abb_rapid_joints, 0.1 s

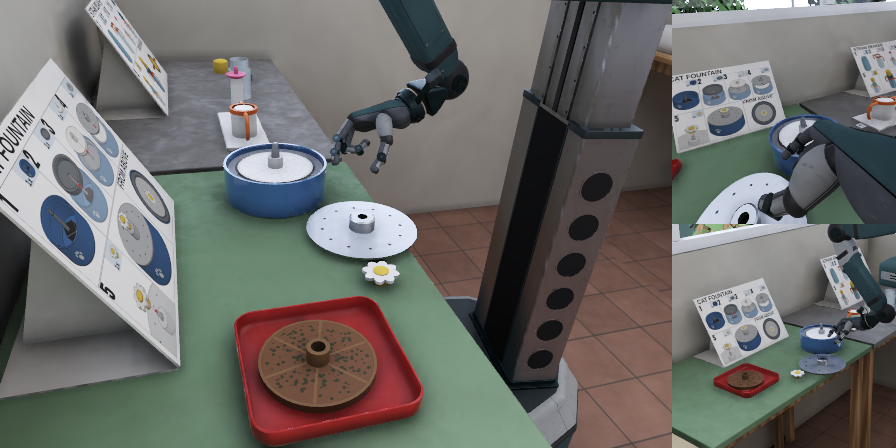R joints -19 90 128 -98 63, 377 147 101, 35 68 -64, 89 -45 0, 37, tips 15 11 124, 15 82 125, 6 44 74. Torso joints 838. Camera 520 976 465, -12 -86 -50, -99 11 4
MoveAbsJ [-18.8,90.1,128.4,-97.8,63.2], vmax, fine, tool0;
g_MoveTo 37.0;
Set_thumb [15.5,11.0,124.4];
Set_index [15.3,82.1,125.3];
Set_middle [6.1,43.8,73.9];
Set_torso [838.1];

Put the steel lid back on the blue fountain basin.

MoveAbsJ [-21.8,94.7,124.8,-98.8,63.2], vmax, fine, tool0;
g_MoveTo 36.6;
Set_thumb [15.5,10.8,124.4];
Set_index [15.4,81.6,125.9];
Set_middle [6.1,43.9,74.0];
